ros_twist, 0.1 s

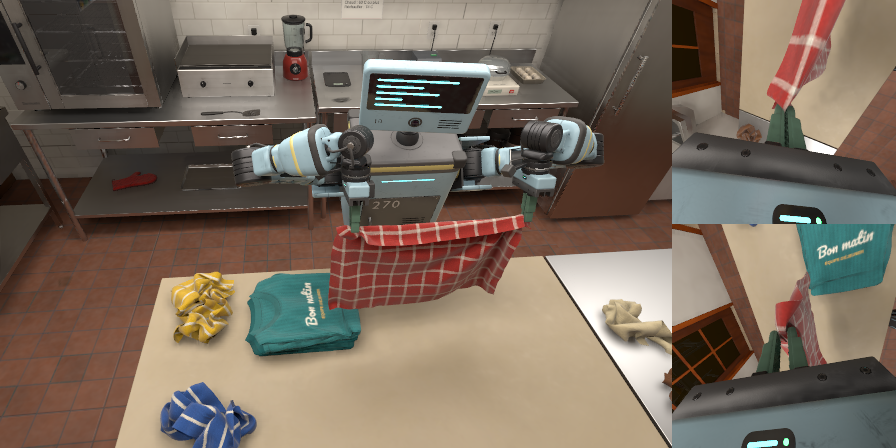R 408 -217 1325, 32 -1 -95, -95 -1 -32, 12. L 405 236 1323, 31 1 -95, -95 0 -31, 2. Base. Camera 1151 -364 2004, -74 10 -67, 11 99 3

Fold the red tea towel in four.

right_twist: {linear: {x: 0.000, y: 0.000, z: 0.000}, angular: {x: 0.00, y: 0.00, z: 0.00}}
right_gripper: {position: 0.007}
left_twist: {linear: {x: 0.000, y: 0.000, z: 0.000}, angular: {x: 0.00, y: 0.00, z: 0.00}}
left_gripper: {position: 0.000}
cmd_vel: {linear: {x: 0.000, y: 0.167}, angular: {z: 0.00}}
